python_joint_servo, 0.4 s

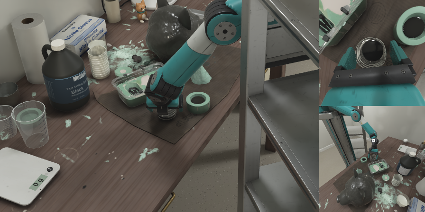R joints -75 106 43 41 27 -106, 517 338 46, 55 -20 -81, -34 -94 0, 84. Torso joints 920. Camera -781 603 1098, 77 -14 -62, -24 -97 -8
arm.servo_j([-1.303, 1.850, 0.751, 0.721, 0.479, -1.852])
arm.gripper.move(0.084)
torso.move(0.920)

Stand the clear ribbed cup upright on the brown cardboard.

arm.servo_j([-1.308, 1.810, 0.813, 0.714, 0.464, -1.832])
arm.gripper.move(0.085)
